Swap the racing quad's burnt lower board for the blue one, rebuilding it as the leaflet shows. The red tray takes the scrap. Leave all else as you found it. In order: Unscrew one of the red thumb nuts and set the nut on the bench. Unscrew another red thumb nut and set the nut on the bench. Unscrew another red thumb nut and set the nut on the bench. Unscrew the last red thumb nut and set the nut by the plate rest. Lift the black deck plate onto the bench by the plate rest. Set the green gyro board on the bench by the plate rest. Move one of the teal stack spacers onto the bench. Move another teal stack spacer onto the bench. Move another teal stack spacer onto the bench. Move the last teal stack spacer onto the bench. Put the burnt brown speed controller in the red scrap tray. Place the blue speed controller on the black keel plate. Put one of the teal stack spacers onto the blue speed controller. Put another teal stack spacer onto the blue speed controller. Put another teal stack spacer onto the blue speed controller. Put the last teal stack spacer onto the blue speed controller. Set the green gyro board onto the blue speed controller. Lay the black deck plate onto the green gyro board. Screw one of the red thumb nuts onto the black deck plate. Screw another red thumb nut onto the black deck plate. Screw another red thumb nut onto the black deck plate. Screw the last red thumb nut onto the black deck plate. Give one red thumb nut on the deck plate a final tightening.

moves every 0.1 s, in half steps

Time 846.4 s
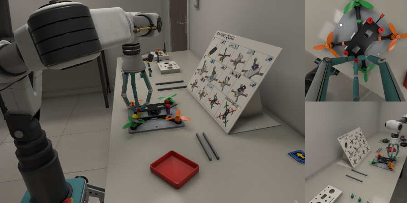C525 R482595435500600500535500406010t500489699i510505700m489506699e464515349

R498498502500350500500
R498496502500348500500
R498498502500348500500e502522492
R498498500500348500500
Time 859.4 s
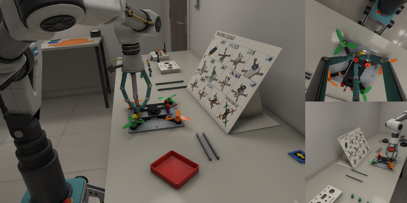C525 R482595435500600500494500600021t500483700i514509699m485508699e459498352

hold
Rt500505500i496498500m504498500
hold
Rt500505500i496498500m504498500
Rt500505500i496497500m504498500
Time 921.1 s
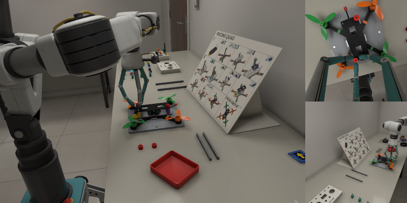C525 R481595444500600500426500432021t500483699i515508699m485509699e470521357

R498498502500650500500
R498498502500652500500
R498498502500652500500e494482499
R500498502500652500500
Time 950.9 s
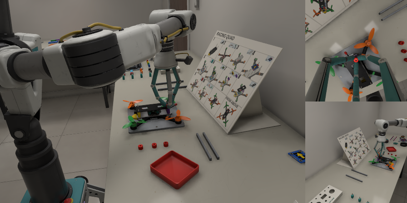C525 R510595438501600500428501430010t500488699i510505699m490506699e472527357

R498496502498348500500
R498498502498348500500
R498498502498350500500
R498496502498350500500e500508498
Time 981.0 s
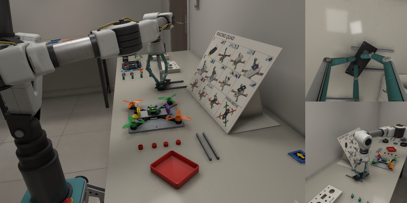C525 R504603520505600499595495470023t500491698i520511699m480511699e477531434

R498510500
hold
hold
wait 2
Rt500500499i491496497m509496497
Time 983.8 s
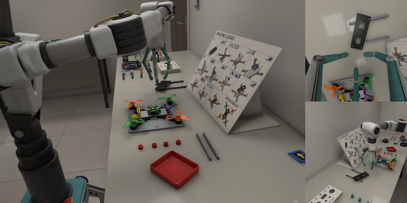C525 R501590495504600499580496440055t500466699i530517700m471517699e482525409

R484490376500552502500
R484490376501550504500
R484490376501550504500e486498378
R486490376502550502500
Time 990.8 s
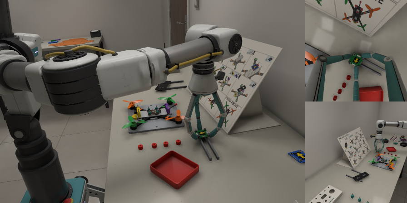C525 R535605401500600500512500401040t500476699i523513699m475515699e465535345

hold
hold
R498498502
hold
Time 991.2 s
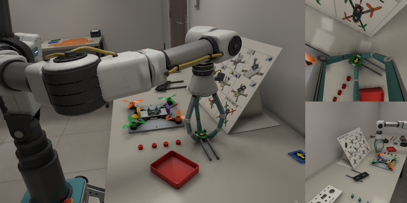C525 R535606402500600500512500401040t500476699i523513699m475515699e465535345

hold
Rt500503499i489497497m510497497
Rt500501500i496499499m503499499
Rt500499500i501500500m499500500
Rt500499500i501500500m499501500
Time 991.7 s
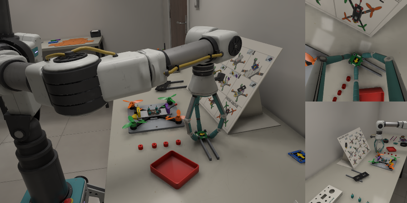C525 R535606402500600500512500401043t500475699i525514700m474515699e465535345

Rt500498500i501501500m499501500
Rt500497500i502501500m498501500
Rt500493500i504503500m496502500
hold
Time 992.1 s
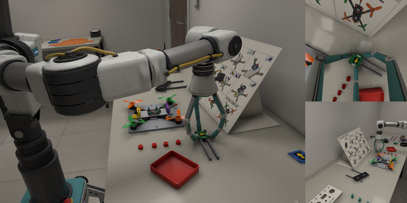C525 R535606402500600500512500401051t500470699i528516700m471517699e465535345

Rt500496500m499501500
Rm501499500
R498494502m501499500
R498476502
R498458502t500499500
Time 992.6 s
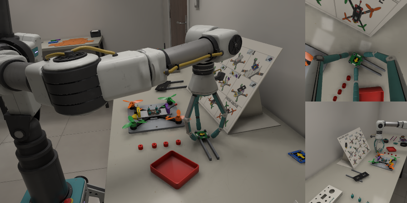C525 R535604401500600500512500401054t500467699i529517700m471517699e465535345

R498460502
hold
hold
hold
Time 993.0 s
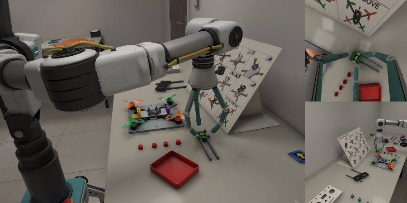C525 R535600401500600500512500401054t500467699i529517700m471517699e465533345

R494474507t500502500i497499500m502499500
R484452515t500508500i492496500m507496500
R465444537t500511500i489494500m510494500
R443452557t500511500i490494500m510494500
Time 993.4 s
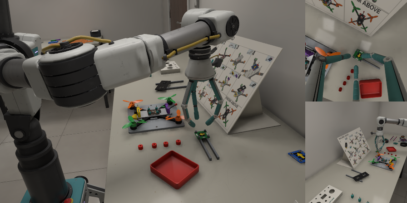C525 R531594405500600500512500401035t500476699i520512700m479512699e465531345

R427468574t500511500i491495500m510494500
R417478580t500503499i495497498m505497498
R414484584t500500501i499499500m501500500
R414486586t500499500i500499500m501500500e511492517
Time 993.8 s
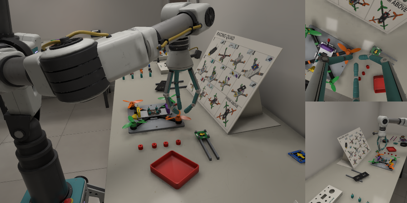C525 R518590418501600499512499401022t500481699i514508699m485509699e466529347

R414486586502500502500t500505499i495497499m506497499e512488521
R414486586t500502500i499500500m501500500
R414486586t500501500i498499500m501499500
R414490584t500504499i494497498m505497498
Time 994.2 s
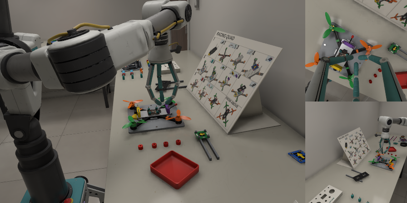C525 R503588433500600500512500401016t500484699i512507699m488507699e468527351

R419500581t500501500i500500501m500500501
R427512574t500504499i496498499m504498499
R445528554t500498502i504502502m496502502
R466538532t500498501
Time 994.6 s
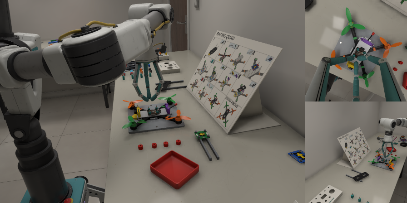C525 R492591444500600500512500401013t500486699i510506699m489506699e472527358

R485532513t500498501i504502501
hold
R498504502
hold
hold
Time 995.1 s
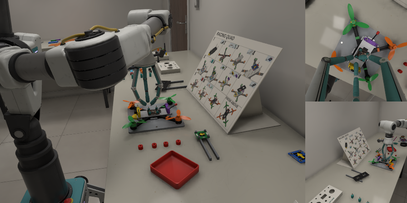C525 R491594445500600500512500401017t500485700i513507699m487507700e473529359

hold
R498512502
R498526502500500498500
R496534499
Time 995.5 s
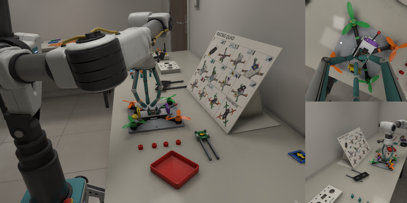C525 R491597445500600500512500401017t500485700i513507699m487507700e473530358

R498530500
R498518502
hold
hold
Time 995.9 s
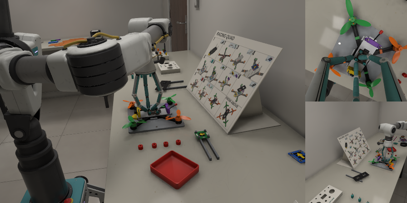C525 R491601445500600500512500401017t500485700i513507699m487507700e473532358

hold
R498498502t500503500i498499500m503499500
Rt500505500i496498500m504497500
Rt500505500m505497500
Rt500505500i496498500m504497500
Rt500505500i496498500m501500500
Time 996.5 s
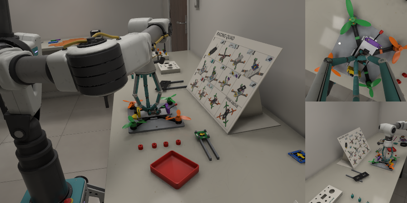C525 R491601445500600500512500401008t500491700i509505700m491505700e473532358

Rt500501500i499500500m502499499
Rt500504498i495497498m508496497
hold
hold
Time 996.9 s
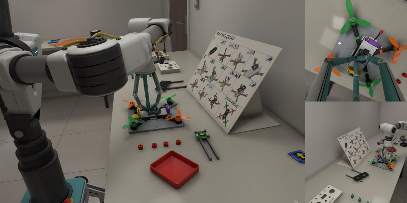C525 R491601445500600500512500401005t500492699i508505699m491504700e473532358

Ri495497498
hold
hold
hold
R498486502
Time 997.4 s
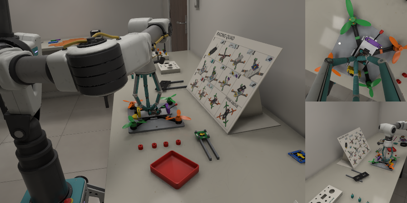C525 R491601445500600500512500401005t500492699i508505699m492504700e473532358

R498472502e498484500
R498458502
R497452505
R491446521
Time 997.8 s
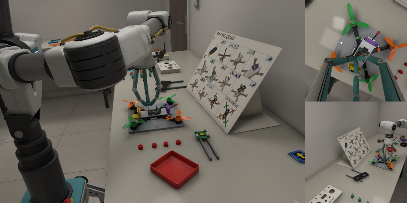C525 R491594445500600500512500401005t500492699i508505699m492504700e473529358

R484444544
R476460574
R468482599
R463500613
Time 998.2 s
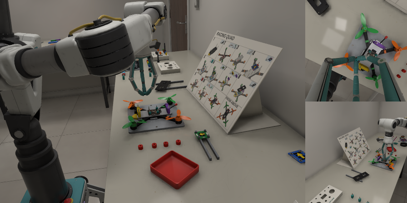C525 R487588457500600500512500401005t500492699i508505699m492504700e476525368

R462508619e530494607
R462510619e524494606
R462512619
R462516619
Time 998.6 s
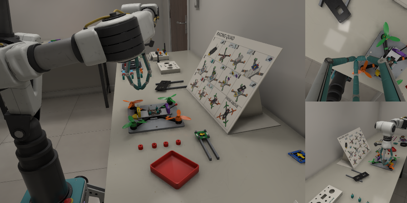C525 R481590477500600500512500401005t500492699i508505699m492504700e481523387

R463524613i495496498m506498498
R470542592
R477562567
R488568536
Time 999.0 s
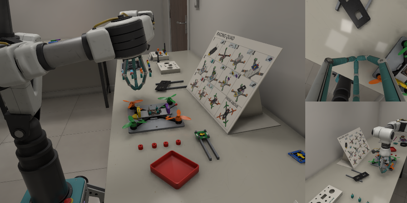C525 R477598492500600500512500401005t500492699i508504699m493505700e482526403

R495560515
R497544503
R498528502
hold
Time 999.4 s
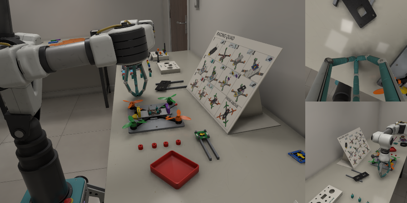C525 R476606493500600500512500401005t500492699i508504699m493505700e483531405

R498506502
hold
hold
hold
Rt500502499i496498498m504497498
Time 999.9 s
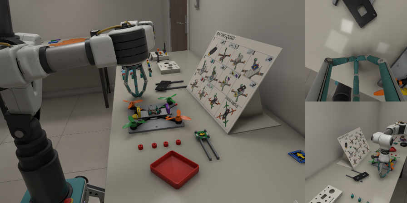C525 R476607493500600500512500401005t500492699i508504699m493505700e483532405

Rt500501500i499499500m501499500
Rt500499500i501500500m499500500
Rt500499500i501501500m499501500
R498498502t500498500i502501500m498502500
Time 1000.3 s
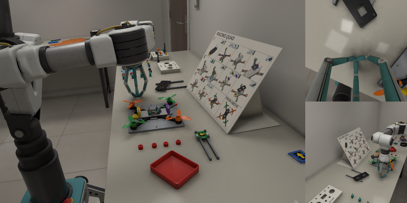C525 R476607493500600500512500401007t500491699i510505700m491505700e483532405

Rt500498500i502501500m498502500
Rt500495500i503502500m496503500
hold
Rm498501500
